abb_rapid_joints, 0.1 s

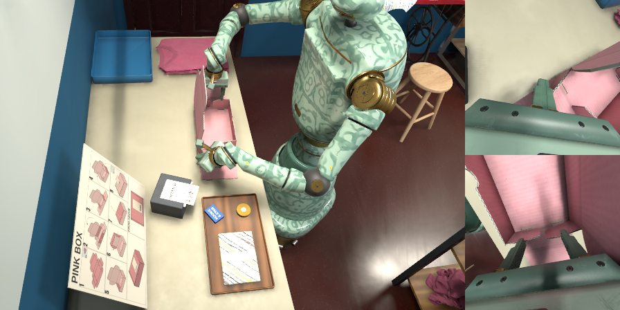R joints 69 39 -76 104 103 -110 15, 459 -173 72, 1 0 -100, 99 -12 1, 71. L joints 40 27 -40 87 79 -69 4, 565 103 40, 36 -58 -73, -73 -66 17, 0. Torso joints 325. Base. Camera 746 896 1123, -22 -57 -79, -96 24 10
T_ROB_R: MoveAbsJ [69.3,39.0,-76.4,103.8,102.8,-109.7,14.5], vmax, fine, tool0;
T_ROB_R: g_MoveTo 70.7;
T_ROB_L: MoveAbsJ [40.4,27.1,-40.1,86.9,78.7,-68.9,4.2], vmax, fine, tool0;
T_ROB_L: g_MoveTo 0.0;
Set_torso [325.2];
Set_base [0.0,0.0,0.0];

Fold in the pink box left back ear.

T_ROB_R: MoveAbsJ [68.1,38.6,-76.5,102.5,101.7,-108.8,13.3], vmax, fine, tool0;
T_ROB_R: g_MoveTo 72.4;
T_ROB_L: MoveAbsJ [38.6,26.7,-41.4,92.4,70.5,-72.0,21.8], vmax, fine, tool0;
Set_torso [324.2];
